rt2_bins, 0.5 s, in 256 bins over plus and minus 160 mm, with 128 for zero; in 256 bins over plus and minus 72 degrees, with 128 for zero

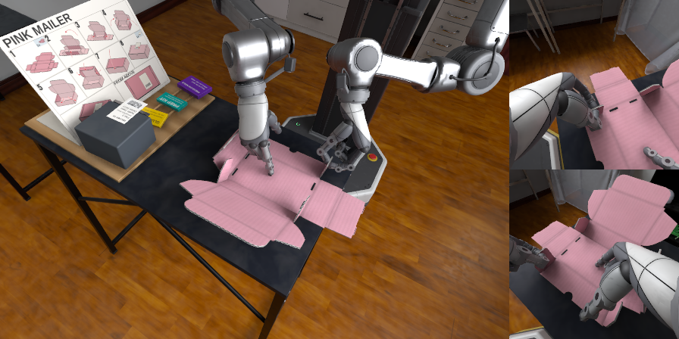R 591 -26 773, -37 31 -87, 91 29 -28, 67, tips 9 -6 134, 16 106 136, 6 47 80, -11 44 71. L 564 95 777, 46 -34 -82, -5 -93 35, 0, tips 19 -44 121, 21 -59 123, 7 -47 76, -11 -44 67. Base. Camera 1060 160 1308, -57 -28 -78, -52 85 7

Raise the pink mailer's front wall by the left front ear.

0 125 128 128 128 128 128 77 128 128 128 128 128 128 128 128 128 128 128 128 146 128 131 128 151 119 255 128 128 129 128 128 128 128 128 125 128 127 124 128 128 128
